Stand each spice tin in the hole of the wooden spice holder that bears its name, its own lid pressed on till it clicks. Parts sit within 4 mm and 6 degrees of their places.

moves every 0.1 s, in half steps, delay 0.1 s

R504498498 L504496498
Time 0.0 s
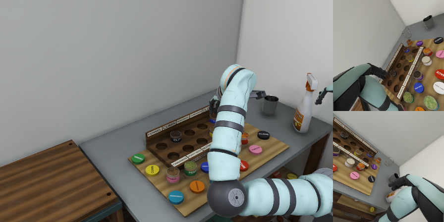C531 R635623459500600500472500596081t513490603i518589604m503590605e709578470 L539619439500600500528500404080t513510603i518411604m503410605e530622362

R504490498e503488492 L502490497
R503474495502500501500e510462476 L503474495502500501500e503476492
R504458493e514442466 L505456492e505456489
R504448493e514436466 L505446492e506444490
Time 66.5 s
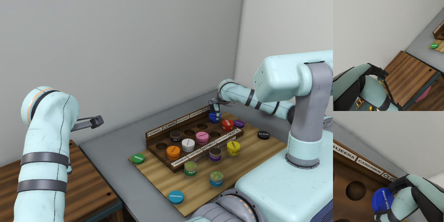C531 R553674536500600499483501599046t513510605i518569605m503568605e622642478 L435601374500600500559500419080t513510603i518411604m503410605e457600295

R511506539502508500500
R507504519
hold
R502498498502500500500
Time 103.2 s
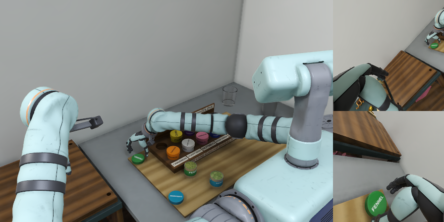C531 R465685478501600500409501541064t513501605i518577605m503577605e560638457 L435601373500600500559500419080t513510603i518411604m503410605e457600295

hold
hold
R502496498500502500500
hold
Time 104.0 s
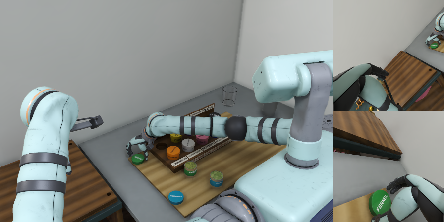C531 R465690478500600500410500543059t513503605i518575605m503575605e559640455 L435601373500600500559500419080t513510603i518411604m503410605e457600295

R504510500t500505500i500495500m500495500
Rt500504500i500496500m500496500
Rt500504500m500498500
Rt501516498i499490499m501493499
Rt502528495i499482497m501489498
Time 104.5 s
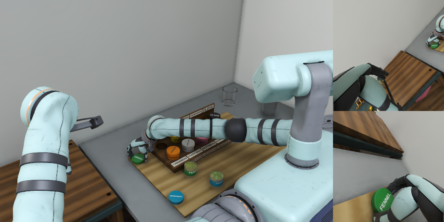C531 R465692478500600500410500543052t513508605i518571605m503573605e559641454 L435601373500600500559500419080t513510603i518411604m503410605e457600295

R504496498500500500500t502531493i499479497m500488498
R508478497t503531492i499477496
R514456495t503534491i499475495m500487498
R537436487
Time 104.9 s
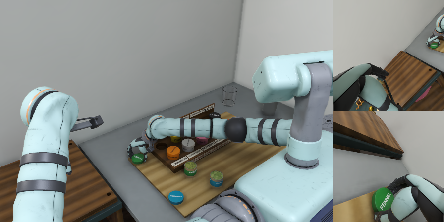C531 R465690478500600500410500543047t513510604i518570605m503569605e559641455 L435601373500600500559500419080t513510603i518411604m503410605e457600295

R562428476e562502554
R580440467e572506555
R591456462
R597472461
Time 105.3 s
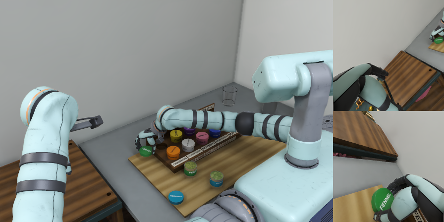C531 R477677473499600501410499543046t513510605i518569605m503568605e572642466 L435601373500600500559500419080t513510603i518411604m503410605e457600295

R601486459
R601494459
R601498459
R597500461
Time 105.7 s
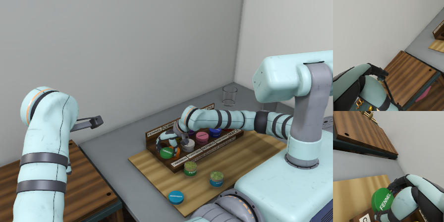C531 R498674464499600501410499543046t513510605i518569605m503568605e590646474 L435601373500600500559500419080t513510603i518411604m503410605e457600295

R589504464
R568512473
R543518483
R521512491
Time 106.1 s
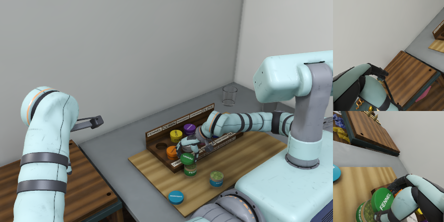C531 R516675457499600501410499543046t513510605i518569605m503568605e604648476 L435601373500600500559500419080t513510603i518411604m503410605e457600295

hold
hold
hold
R502506500
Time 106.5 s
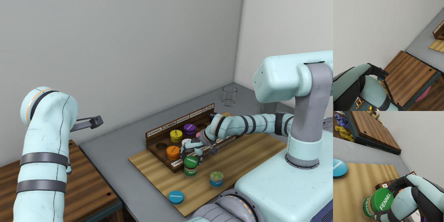C531 R518677456500600500410500543046t513510605i518569605m503568605e606649476 L435601373500600500559500419080t513510603i518411604m503410605e457600295

R500514500
R500518500
R502520500
R502520500
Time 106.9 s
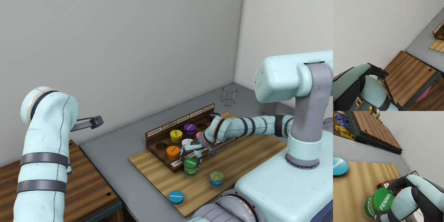C531 R518681456500600500410500543046t513510605i518569605m503568605e607652474 L435601373500600500559500419080t513510603i518411604m503410605e457600295

R502520500
R504520500
R504524500
hold
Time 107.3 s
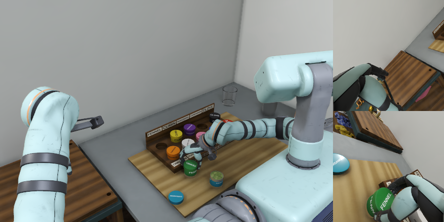C531 R518683456499600500410499543046t513510605i518569605m503568605e607653474 L435601373500600500559500419080t513510603i518411604m503410605e457600295

hold
hold
hold
R504498500500494500500
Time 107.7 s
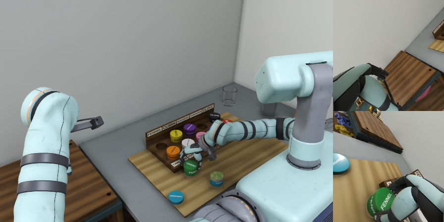C531 R518683456499600500410499543046t512510604i518569605m503568605e607653474 L435601373500600500559500419080t513510603i518411604m503410605e457600295

R502474502500486500500
R491440515500480500500
R480410529500476500500
R467412544500474500500
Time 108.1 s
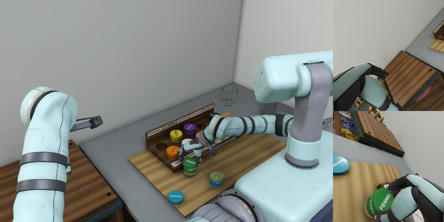C531 R516675459500600500405500532046t512510605i518569605m503568605e606645478 L435601374500600500559500419080t513510603i518411604m503410605e457600295

R456428559500474500500
R445450572500474500500e458474501
R440468582500474502500e446486494
R438490584500472502500e441492488
